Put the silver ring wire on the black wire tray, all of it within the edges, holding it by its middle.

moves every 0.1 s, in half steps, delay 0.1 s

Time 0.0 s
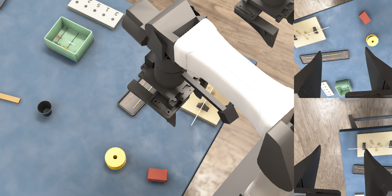C564 R564731401500600499435499424075 L510716348499600500434499425075

hold
R504500507 L502510512500510500500
R513500516 L508526532501526497495
R526500531 L516544555501542497500
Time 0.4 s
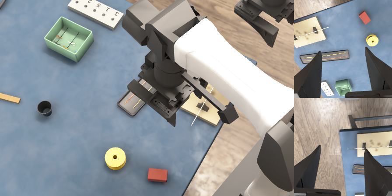C564 R564731401500600499435499424075 L510716348499600500433499426075

R543500549 L526562577501554497495
R553496564 L532574592499560498500
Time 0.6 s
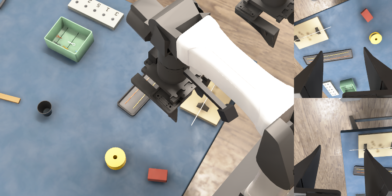C564 R566732403502600499435500424075 L511718351499600500427499431065

R557488571 L534574600502560499493
R553486564 L535574606505560502500
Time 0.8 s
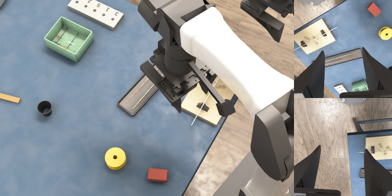C564 R570733407503600499434501425075 L514722357500600499419499442058

R545488553 L535574611505560502494
R532492537 L537578610505558502500
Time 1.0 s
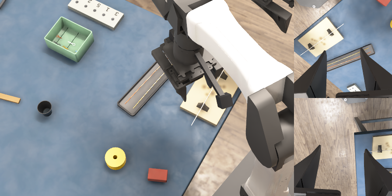C564 R574732412503600499433501426075 L517727364500600499412499453052

L536582608505558502494
R508496511 L536584599505560502500
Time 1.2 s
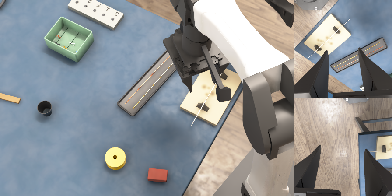C564 R576731415502600499434501425075 L520732370500600499406500465046

L533584589505560502494
L531584577504560500500
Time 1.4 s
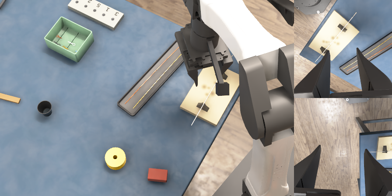C564 R577731415502600499434500425075 L523738376500600498403500478040

L526586564502560499497
L520586553501562497500
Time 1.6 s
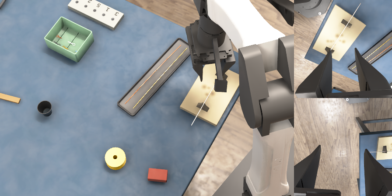C564 R577731415502600499435500424075 L526743380500600498400500490037

L515582544501562497500
L512576534501564497500
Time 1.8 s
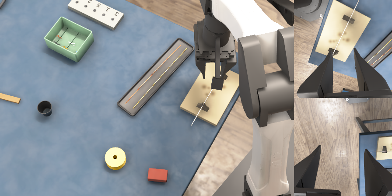C564 R577731415502600499435500424075 L527748384500600497400500503037

L511572524498564496500
L509570513498564496500
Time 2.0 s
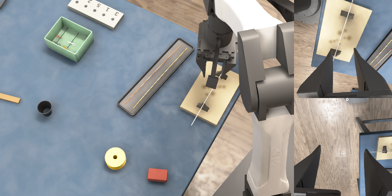C564 R577731415502600499435500424075 L528753386500600498401500515037

L508566507495564496497
L507558501495558496500
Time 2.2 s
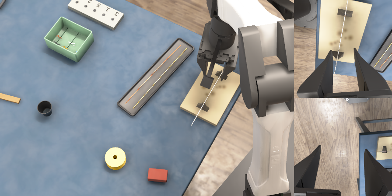C564 R577731415502600499435500424075 L528756387500600497404501528035

L505550497495550496500
hold
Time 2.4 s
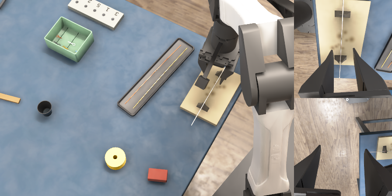C564 R577731415502600499435500424075 L528759387500600496408502539034

L504530498496526497500
hold
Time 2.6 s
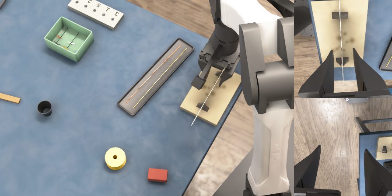C564 R577731415502600499435500424075 L528761387500600496411502546034

hold
L507522496
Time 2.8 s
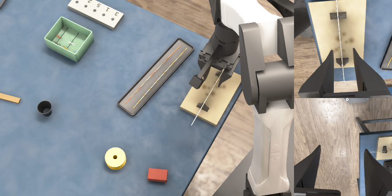C564 R577731415502600499435500424075 L528761387500600496413502548034

L510528497499506498500
L510538497499506498496
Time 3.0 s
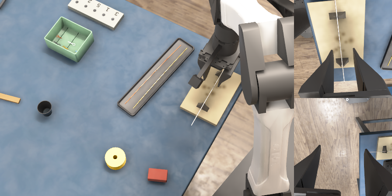C564 R577731415502600499435500424075 L528761387500600496413502549034

L511546494500506500500
L511548492499506498494
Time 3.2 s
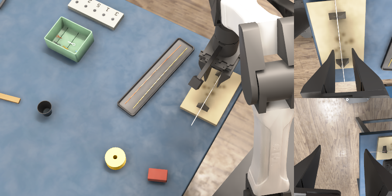C564 R577731415502600499435500424075 L528763387500600497413502549030

L511548492
L511544492499506498494
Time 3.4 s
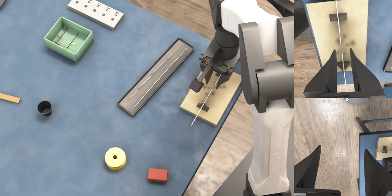C564 R577731415502600499435500424075 L529765386500600497413502550024

L510538492
L511532494497506499500
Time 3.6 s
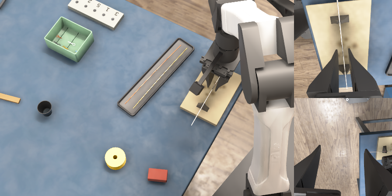C564 R577731415502600499435500424075 L529767386500600497413502550018

L509528495
hold
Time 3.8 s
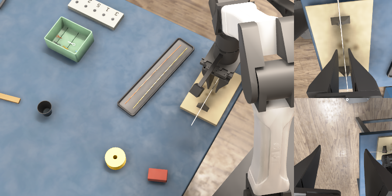C564 R577731415502600499435500424075 L529768385500600497413501550018

hold
hold
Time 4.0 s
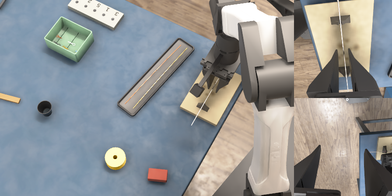C564 R577731415502600499435500424075 L529768386500600497414501550018

L506516494496504497482
hold
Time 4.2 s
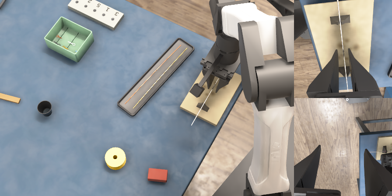C564 R577731415502600499435500424075 L529769386500600497414501550018

hold
hold
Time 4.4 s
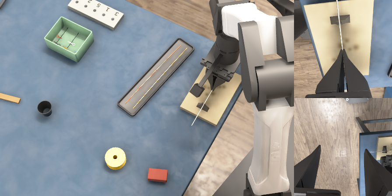C564 R577731415502600499435500424075 L529769386500600497414501550001

L506514494
L506500494
L506482494497504499500
L505462497499504498500
L505442502502504499500
L506430506504504500500
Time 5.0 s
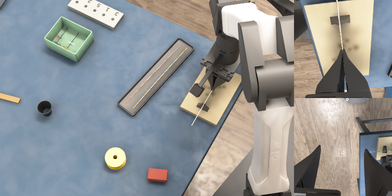C564 R577731415502600499435500424075 L529768385500600497414502550001

L505424513510504501500
L504434516512504500500
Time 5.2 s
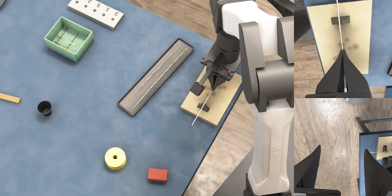C564 R577731415502600499435500424075 L529765385500600496414502551001

hold
hold
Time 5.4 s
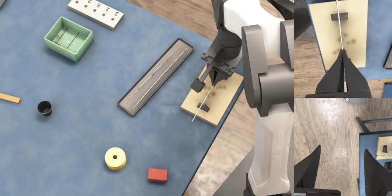C564 R577731415502600499435500424075 L529762386500600498414501551001

hold
L489482513503504501500
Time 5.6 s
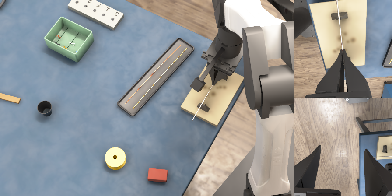C564 R577731415502600499435500424075 L529760386500600498414501551001

L469484519504506503500
L441484530503510505500
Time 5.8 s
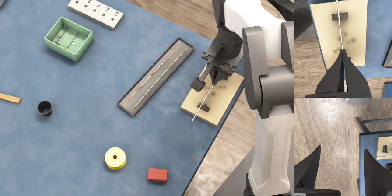C564 R577731415502600499435500424075 L529760385500600498414501551001

L413488541504512507500
L383494541502512508500
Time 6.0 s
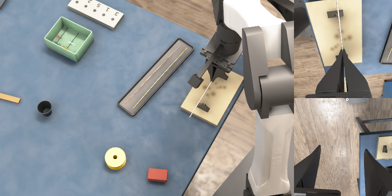C564 R577731415502600499435500424075 L527758388499600500415499552001

L367500536499514510500
L363502529497516511500
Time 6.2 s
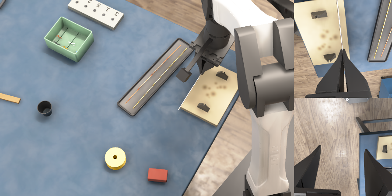C564 R577731415502600499435500424075 L519757392498600503415497553001

L369502523495520512500
L384506518495520512500
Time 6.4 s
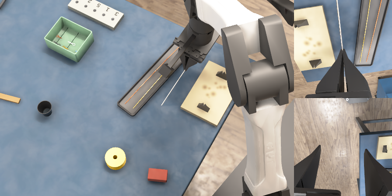C564 R577731415502600499435500424075 L510757394496600504416494554001

L402514512496522509500
L426526506495520507500
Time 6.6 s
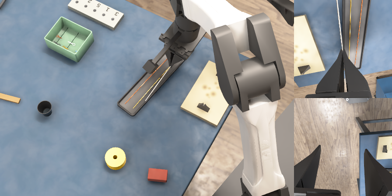C564 R577731415502600499435500424075 L501757396493600505418492556001

L448538505497520506500
L467544507498518505500
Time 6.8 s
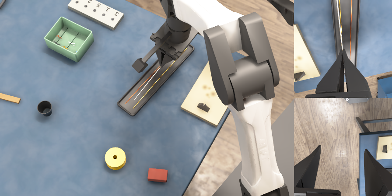C564 R577731415502600499435500424075 L497758396493600504420492559001

L478546510
L484546504
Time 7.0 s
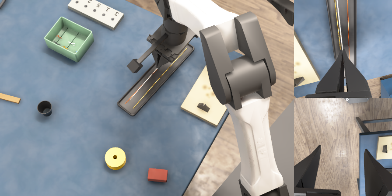C564 R577731415502600499435500424075 L495760397492600505422491562001

L490546494495506503500
L493542488
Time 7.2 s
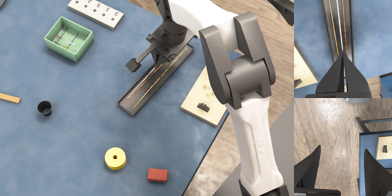C564 R577732415502600499435500424075 L495761398491599506423489563001

hold
hold
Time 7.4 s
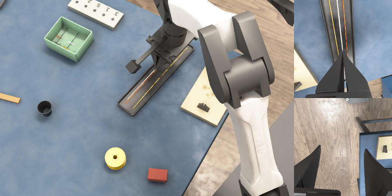C564 R577732415502600499435500424075 L495763398492599506424490564001

hold
L492532493496500502500
L492544493498498501500
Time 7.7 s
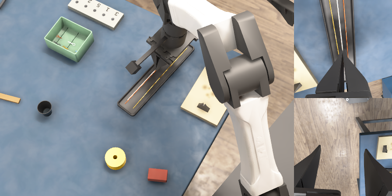C564 R577732415502600499435500424075 L495763397492599506424490564001

L491554491498496501500
L494562489498494501500
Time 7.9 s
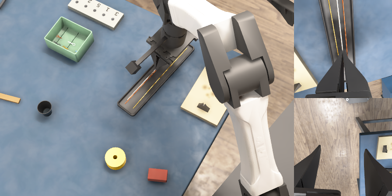C564 R577732415502600499435500424075 L495764398491599506424489564001

L493564488
L493562488
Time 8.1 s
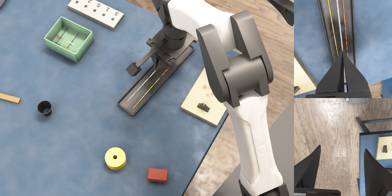C564 R577732415502600499435500424075 L495767398491599506424489564001

L494556489496494502500
L494550489496494500500
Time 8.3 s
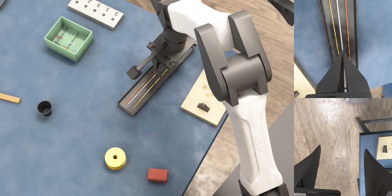C564 R577732415502600499435500424075 L495770397491599506424489564001

hold
L493532488
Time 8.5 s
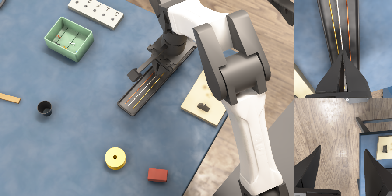C564 R577732415502600499435500424075 L495772397491599506423489564001

hold
hold
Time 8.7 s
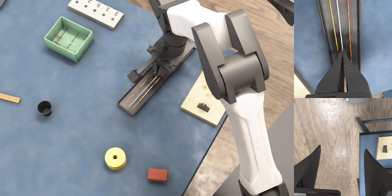C564 R577732415502600499435500424075 L495773397492599506423490563001

L495504496501498502500
L497488504504500503500
L497478506
L496472509506500503500
L496472509
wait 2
L496468509
L496464509509500504500
hold
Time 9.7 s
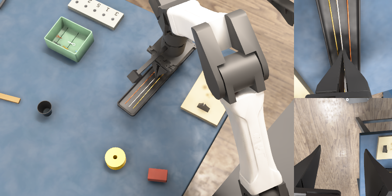C564 R577732415502600499435500424075 L495773398491599506424489564001

hold
hold
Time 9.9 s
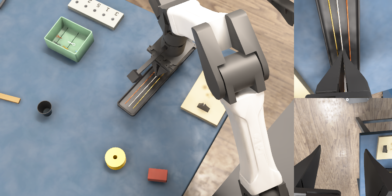C564 R577732415502600499435500424075 L495773398491599507424489564001

hold
L502500495500500500500
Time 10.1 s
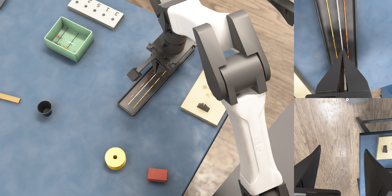C564 R577732415502600499435500424075 L494771399491599508424487563001

L503516489495500498500
L505520488
L503520489
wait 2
L503520489495500498510
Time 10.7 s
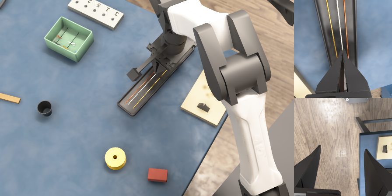C564 R577732415502600499435500424075 L495771398491599508424488563001

L503520489495500498507
hold
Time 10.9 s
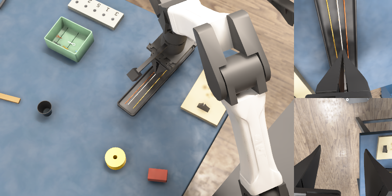C564 R577732415502600499435500424075 L495771398491599508424488563009

hold
L500502496500500500500
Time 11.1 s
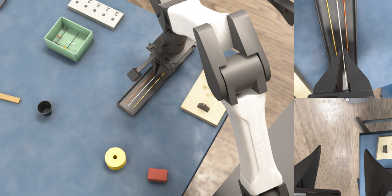C564 R577732415502600499435500424075 L495771398491599508424488563005

L497474506506500503500
L493452513512500505500
L491436516515500507500
L492418518518500508500
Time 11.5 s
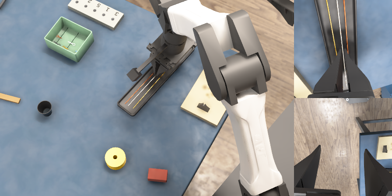C564 R577732415502600499435500424075 L495771399491599508424488563005

L494406515518500508500
L504404500
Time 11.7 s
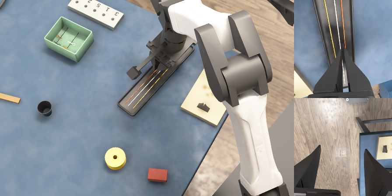C564 R577732415502600499435500424075 L494768400489599511424485563005

L519406476
L531410449503500501525
